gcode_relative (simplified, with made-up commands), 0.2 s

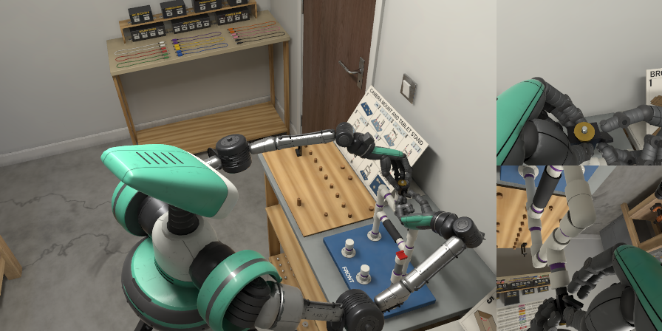R 604 -255 343, 53 84 10, -48 40 -78, 15, tips 15 31 124, 23 61 125, 7 62 125, -10 42 59, -22 41 53. L 623 -221 359, -14 -64 -76, -94 34 -11, 15, tips 13 -31 124, 19 -60 125, 4 -62 125, -12 -55 122, -28 -57 109. Base. Camera -278 -688 1298, 45 60 -66, 76 -65 -7

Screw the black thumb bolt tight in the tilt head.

T1 G91 G1 X0.0 Y0.0 Z0.0 A0.0 B0.0 C0.0 S17.6
T1 M100 (middle) -1.1 1.0 0.9
T1 M100 (ring) 0.1 -1.5 3.9
T1 M100 (little) -0.2 0.1 2.7
T2 G91 G1 X0.0 Y0.0 Z0.0 A0.0 B0.0 C0.0 S0.5
